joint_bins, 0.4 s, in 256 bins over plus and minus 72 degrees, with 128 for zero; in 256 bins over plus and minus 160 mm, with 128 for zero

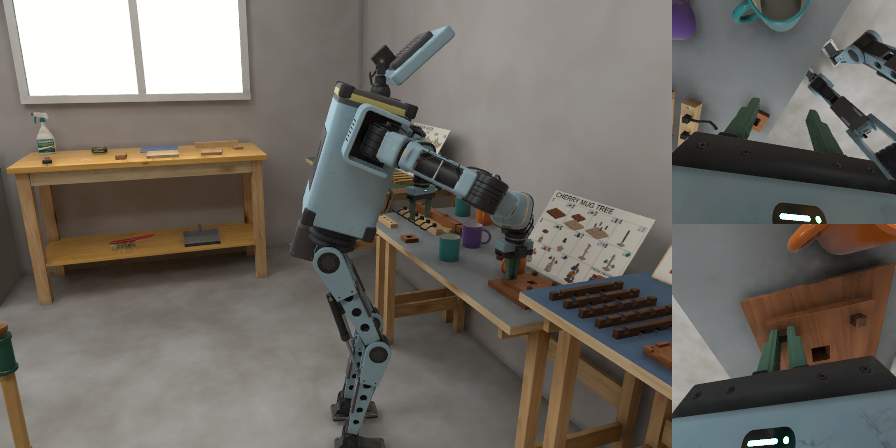R joints 84 37 -98 87 72 -68 -51, 482 -217 53, 0 1 -100, 97 26 0, 11. L joints 90 46 -106 140 60 -82 38, 256 170 147, 0 0 -100, -86 -51 0, 66. Torso joints 476. Base. Camera -169 -1728 706, 5 95 -29, 100 -5 0

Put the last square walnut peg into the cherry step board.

128 128 128 128 128 128 128 64 128 128 128 128 128 128 128 153 128 128 128 128
